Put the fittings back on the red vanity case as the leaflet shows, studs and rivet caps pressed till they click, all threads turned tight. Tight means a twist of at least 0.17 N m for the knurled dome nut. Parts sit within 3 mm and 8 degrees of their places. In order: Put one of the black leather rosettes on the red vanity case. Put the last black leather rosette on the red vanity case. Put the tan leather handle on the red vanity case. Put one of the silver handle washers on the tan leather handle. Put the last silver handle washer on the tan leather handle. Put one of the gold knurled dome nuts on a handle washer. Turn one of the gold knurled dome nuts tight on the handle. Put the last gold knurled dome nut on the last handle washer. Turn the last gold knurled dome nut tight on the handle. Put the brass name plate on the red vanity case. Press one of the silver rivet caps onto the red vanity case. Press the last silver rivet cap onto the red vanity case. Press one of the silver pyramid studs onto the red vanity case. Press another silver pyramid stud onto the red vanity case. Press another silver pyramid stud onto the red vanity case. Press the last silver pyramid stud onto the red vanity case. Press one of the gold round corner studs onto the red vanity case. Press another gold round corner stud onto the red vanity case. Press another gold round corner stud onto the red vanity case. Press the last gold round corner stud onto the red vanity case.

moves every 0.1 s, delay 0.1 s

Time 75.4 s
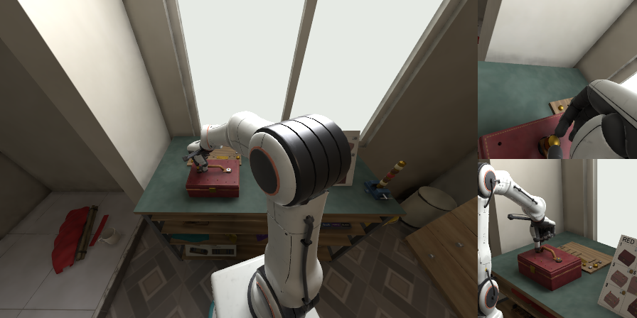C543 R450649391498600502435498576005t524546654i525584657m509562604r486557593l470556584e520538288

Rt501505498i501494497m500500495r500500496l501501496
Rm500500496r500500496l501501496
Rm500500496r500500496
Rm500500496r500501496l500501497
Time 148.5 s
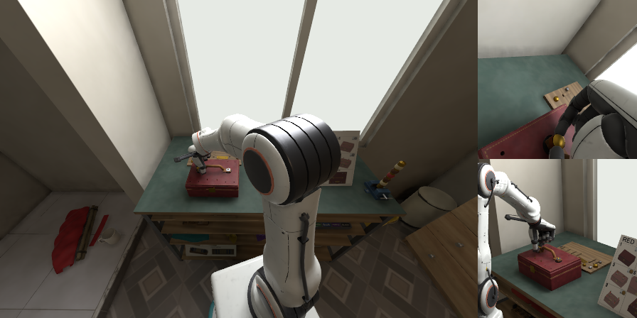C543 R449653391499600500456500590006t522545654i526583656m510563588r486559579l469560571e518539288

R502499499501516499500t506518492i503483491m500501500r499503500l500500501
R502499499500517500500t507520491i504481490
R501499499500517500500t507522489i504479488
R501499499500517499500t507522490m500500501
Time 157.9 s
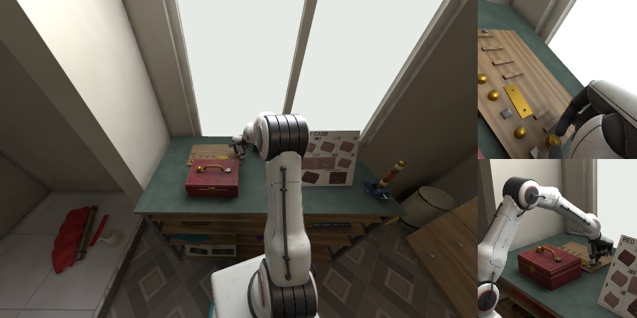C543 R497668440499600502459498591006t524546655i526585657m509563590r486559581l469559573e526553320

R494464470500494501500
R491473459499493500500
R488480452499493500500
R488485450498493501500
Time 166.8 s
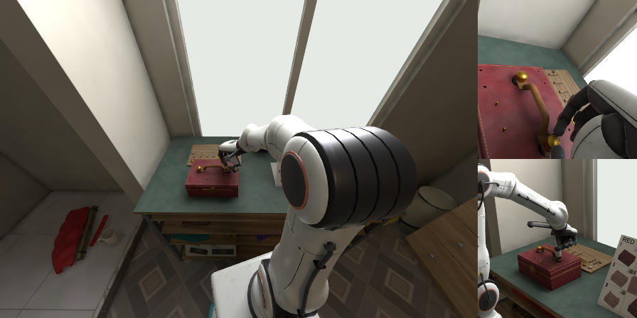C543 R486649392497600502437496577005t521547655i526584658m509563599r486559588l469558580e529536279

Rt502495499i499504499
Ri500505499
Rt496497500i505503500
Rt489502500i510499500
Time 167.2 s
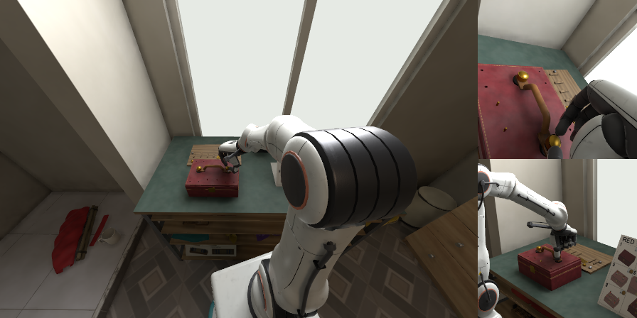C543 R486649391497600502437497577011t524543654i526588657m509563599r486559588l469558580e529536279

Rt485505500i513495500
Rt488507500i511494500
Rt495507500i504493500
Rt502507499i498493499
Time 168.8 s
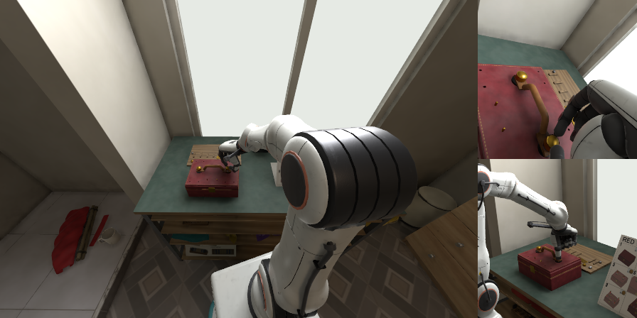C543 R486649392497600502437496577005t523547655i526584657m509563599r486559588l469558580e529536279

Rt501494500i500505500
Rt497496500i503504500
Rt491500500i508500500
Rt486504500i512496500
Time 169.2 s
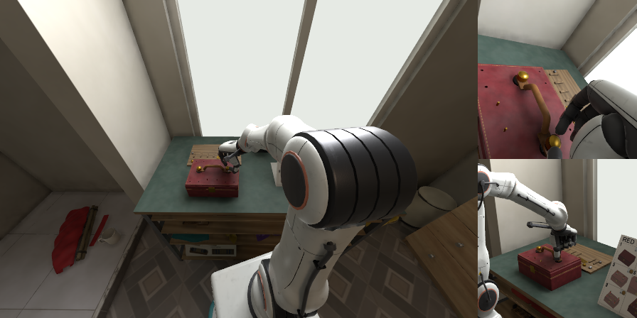C543 R486649391497600502437497577012t522543654i527589657m509563599r486559588l469558580e529536279

Rt487507500i512493500
Rt493507500i507494500
Rt500507500i501494499
R500501498t504507499i496493498
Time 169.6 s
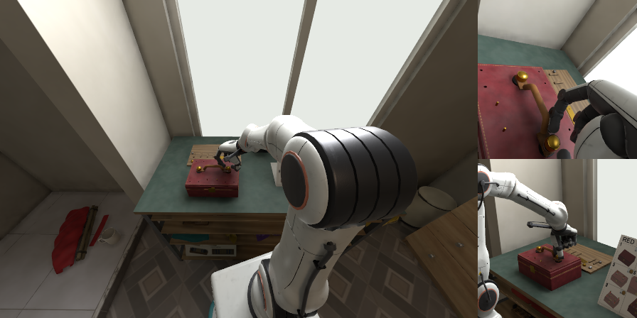C543 R486649392497600502437496578001t508550655i540582657m509563599r486559588l469558580e529536279

Rt506507499i495493498
Rt505503499
Rt506502499i496495498
Rt507501498i495496497
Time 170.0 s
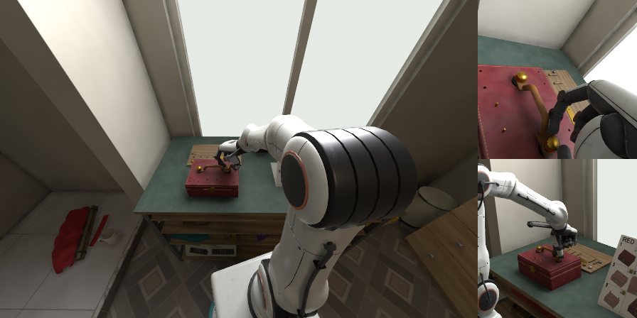C543 R486649392497600502437496578000t510553655i538580657m509563599r486559588l469558580e529536279

R501501498500500500500t508501498i494496497
Rt509502498i493496497
Rt510503498i494496497
Rt509504498i494495497
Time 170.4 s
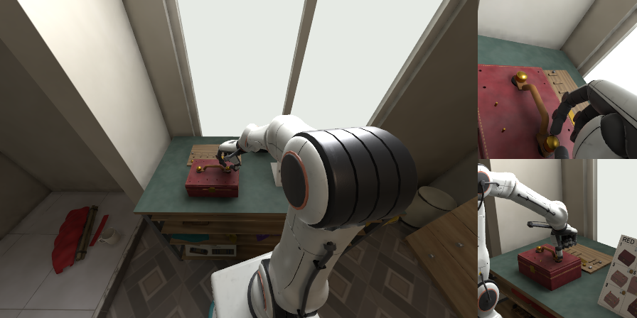C543 R486649392497600502437496577003t516549655i532583658m509563599r486559588l469558580e529536279

Rt508504498i496495497
hold
Rt504498499i499502499
Rt502495499i499505499
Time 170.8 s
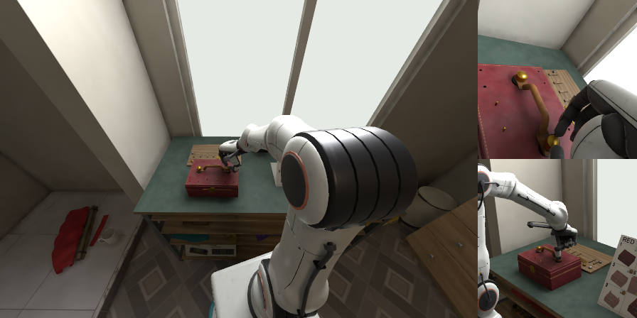C543 R486649392497600502437496577005t522547655i526584658m509563599r486559588l469558580e529536279

Rt500495500i501505500
R500500499t494497500i506502500
Rt488502500i511497500
Rt486506500i513494500
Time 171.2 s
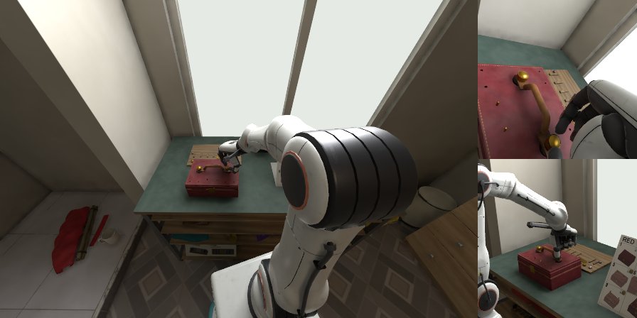C543 R486649391497600502437496577012t520543654i530589657m509563599r486559588l469558580e529536279

Rt490507500i509493500
Rt497507500i503494499
Rt503507499i498494499
Rt505508499i495493498
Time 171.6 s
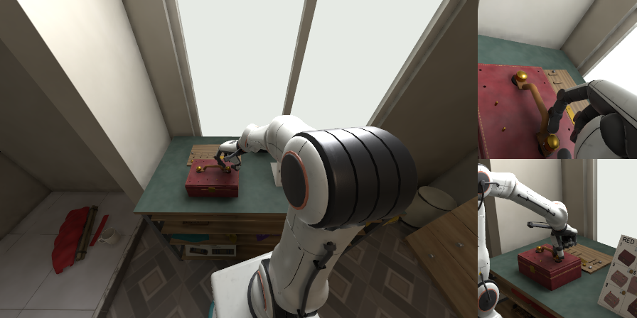C543 R486649392496600502437496578000t509551654i540581656m509563599r486559588l469558580e529536279

Rt506504499
Ri496495498
Rt507502499i496496498
Rt508502498i495496497
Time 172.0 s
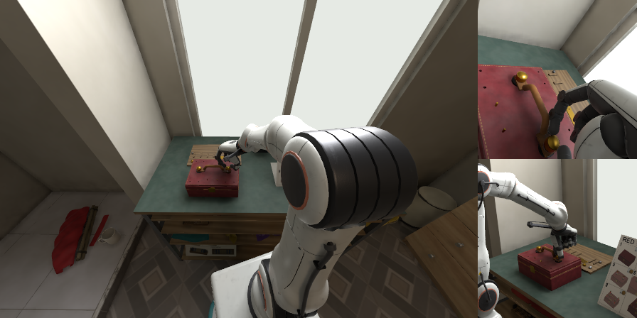C543 R486649392497600502437496578000t511552655i538580657m509563599r486559588l469558580e529536279

Rt509502498i494497497
Rt510502498i493497497
Rt510503498i493496497
Rt510504498i495495497
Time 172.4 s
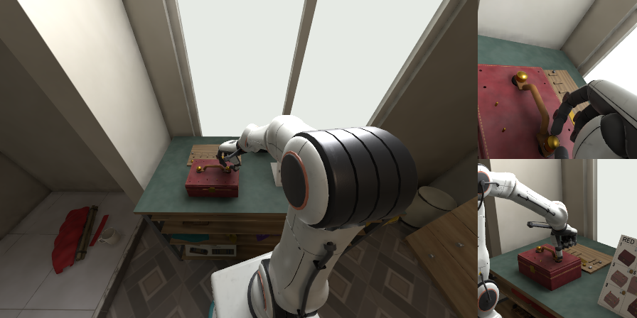C543 R486649392497600502437496577004t517548655i530584658m509563599r486559588l469558580e529536279

Ri497494497
Rt503499499i498500499
Rt502496500i500504500
Rt501495500i501505500
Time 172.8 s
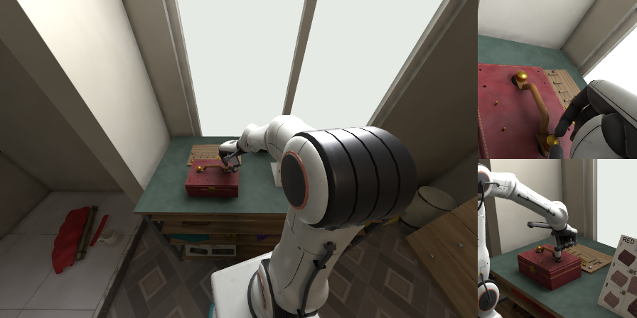C543 R486649392497600502437496577005t523547655i525585657m509563599r486559588l469558580e529536279

Rt497496500i504503500
Rt490500500i509499500
Rt486504500i512495500
Rt487507500i511494500
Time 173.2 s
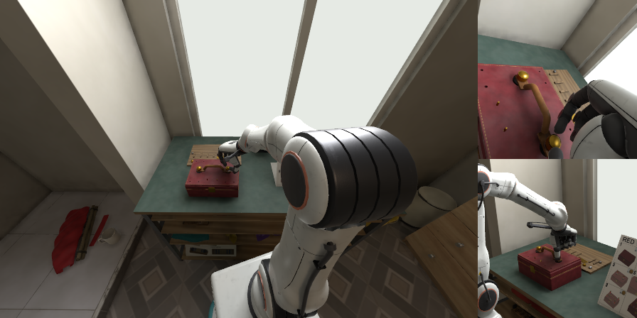C543 R486649391497600502437496577010t517543655i533587657m509563599r486559588l469558580e529536279

Rt493507500i505494500
Rt501507499i500494499
Rt505507499i496493498
Rt507505499i496494498
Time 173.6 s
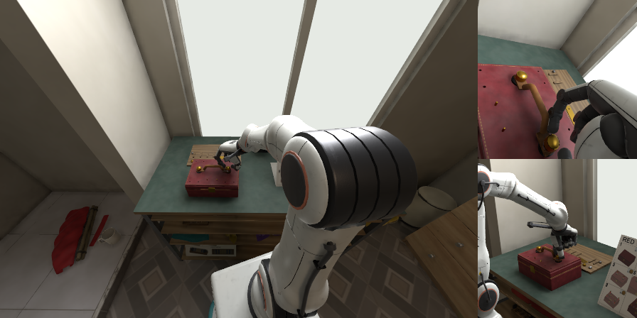C543 R486649392496600502437496578000t509552654i540581657m509563599r486559588l469558580e529536279

Ri496495498
Rt506502499i496495497
Rt507501499i495496497
Rt509501499i494496497
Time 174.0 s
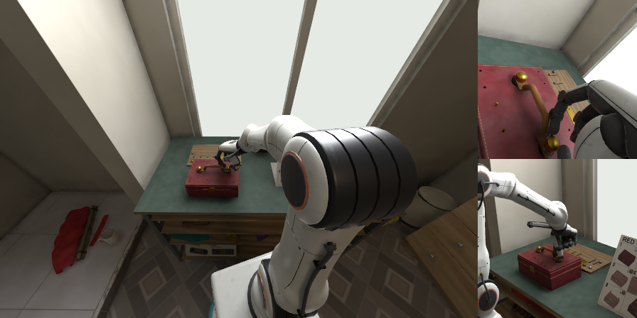C543 R486649392497600502437496578000t511553655i538581658m509563599r486559588l469558580e529536279

Rt510501498i493496497
Rt510502498i493496497
Rt509503498i494495497
Rt507505498i496495497
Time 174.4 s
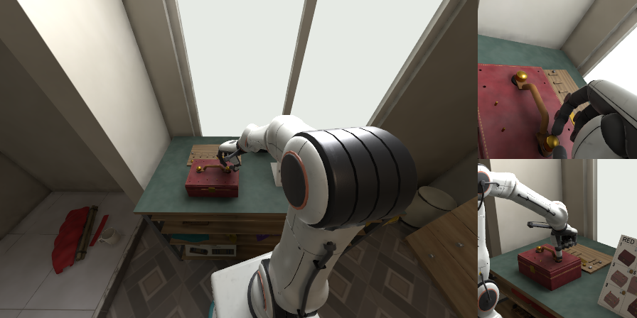C543 R486649392497600502437496577004t519548655i529584658m509563599r486559588l469558580e529536279

Rt504499500i497500499
Rt503497499i499503499
Rt502495499i500505499
Rt498496500i502504500
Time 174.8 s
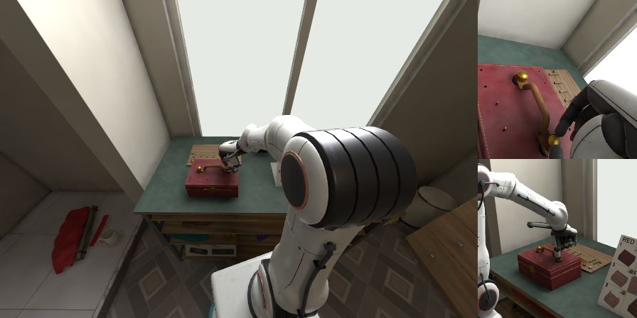C543 R486649391497600502437496577007t524546654i525586657m509563599r486559588l469558580e529536279

Rt493499500i507501500
Rt488503500i512497500
Rt486506500i513494500
Rt491507500i508493500
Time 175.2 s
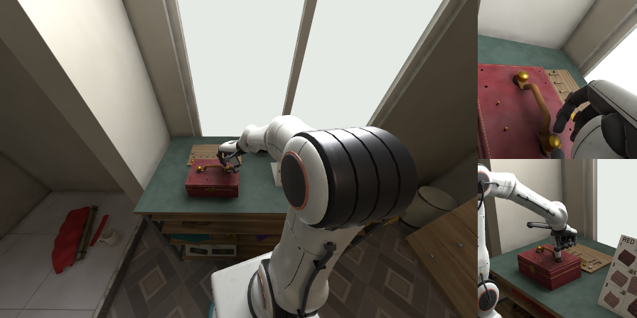C543 R486649391497600502437496577009t514545654i535587657m509563599r486559588l469558580e529536279

Rt498507500i502493499
Rt504507499i497493499
Rt506507499i495493498
Rt505504499
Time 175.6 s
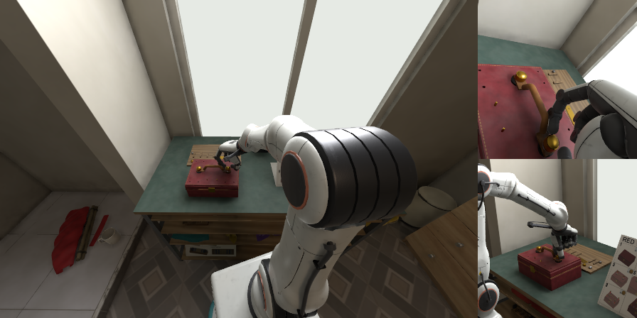C543 R486649392496600502437496578000t510553654i539579657m509563599r486559588l469558580e529536279

Rt505503499i495496498
Rt507502499
Rt508501498i494497497
Rt509502498i494497497
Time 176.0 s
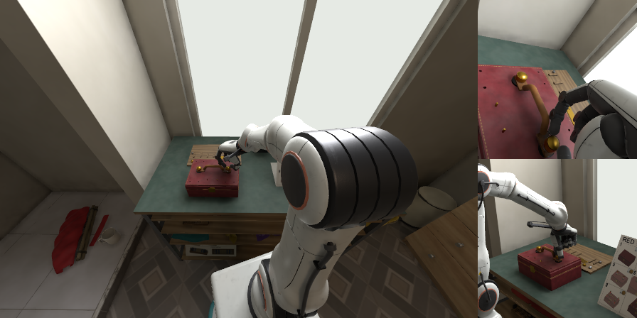C543 R486649392497600502437496578000t511551655i536581658m509563599r486559588l469558580e529536279

Rt510502498i494496497
Rt510503498i495496497
Rt509504498i495496498
Rt507505498
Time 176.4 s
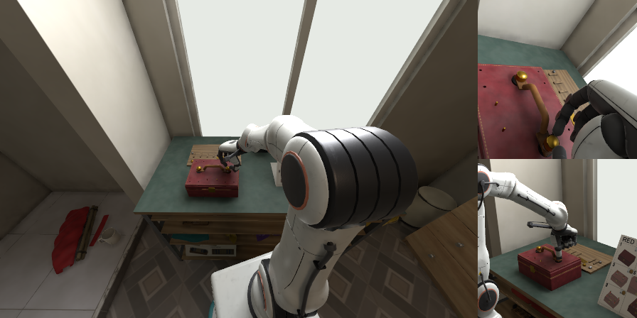C543 R486649392497600502437496577004t520548655i528583657m509563599r486559588l469558580e529536279

Rt503498500i498502500
Rt501495499i499506500
Rt500494500i500506501
Rt495497500i505504501
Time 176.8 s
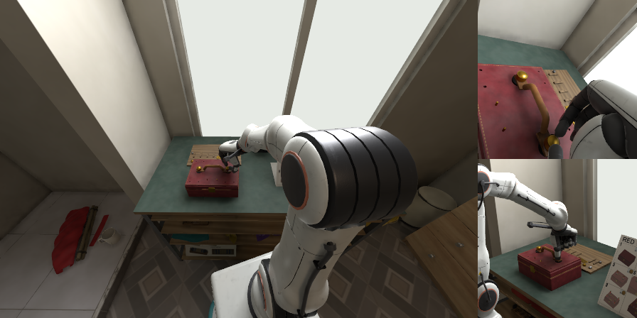C543 R486649391497600502437496577009t524545654i525586657m509563599r486559588l469558580e529536279

Rt489501500i510499500
Rt486506500i513495500
Rt488507500i510493500
Rt495507500i504493499
